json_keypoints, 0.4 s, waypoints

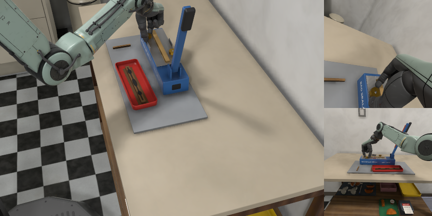R 575 369 95, 3 4 -100, 60 80 5, 14, tips 20 33 149, 20 79 150, 8 52 89, -13 48 80. Camera 263 -754 838, 22 69 -69, 95 -31 -1
{"arm": {"points": [571.7, 364.7, 215.3, 565.0, 355.7, 94.6, 585.3, 382.6, 96.2], "thumb": [19.5, 32.7, 149.1], "index": [20.3, 78.9, 150.4], "middle": [8.2, 52.2, 89.1], "ring": [-13.3, 48.2, 79.8]}}

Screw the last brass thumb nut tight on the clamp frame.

{"arm": {"points": [573.0, 365.5, 212.2, 569.2, 361.4, 91.9, 582.4, 376.4, 92.6], "thumb": [19.9, 43.2, 146.2], "index": [22.0, 68.1, 147.4], "middle": [8.2, 52.2, 86.1], "ring": [-13.3, 48.1, 76.8]}}
